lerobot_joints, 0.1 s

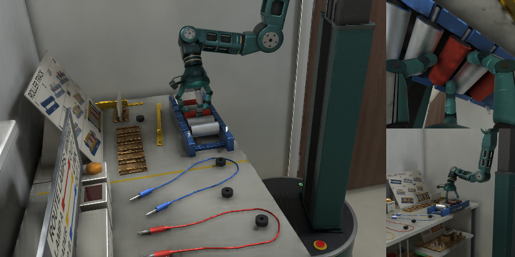R joints -7 2 98 41 -104 90, 369 109 60, -1 1 -100, 27 -96 -1, 59, tips 0 -34 151, 34 20 152, -34 20 152. Torso joints 704. Base. Camera 277 1278 603, 8 -88 -46, -100 -7 -5
{"j1.pos": -7.0, "j2.pos": 2.4, "j3.pos": 97.5, "j4.pos": 41.3, "j5.pos": -103.6, "j6.pos": 90.0, "grip.pos": 40, "thumb_x.pos": 0.0, "thumb_y.pos": -34.0, "thumb_z.pos": 151.2, "index_x.pos": 34.0, "index_y.pos": 19.6, "index_z.pos": 152.2, "middle_x.pos": -34.2, "middle_y.pos": 19.7, "middle_z.pos": 152.3, "t1.pos": 704.2, "forward.pos": 0.0, "left.pos": 0.0, "turn_left.pos": 0.0}

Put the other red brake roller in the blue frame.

{"j1.pos": -6.6, "j2.pos": 2.5, "j3.pos": 96.7, "j4.pos": 40.8, "j5.pos": -103.4, "j6.pos": 89.4, "grip.pos": 54, "thumb_x.pos": 0.0, "thumb_y.pos": -46.5, "thumb_z.pos": 154.3, "index_x.pos": 42.6, "index_y.pos": 24.3, "index_z.pos": 153.7, "middle_x.pos": -42.5, "middle_y.pos": 24.6, "middle_z.pos": 153.6, "t1.pos": 703.8, "forward.pos": 0.0, "left.pos": 0.0, "turn_left.pos": 0.0}
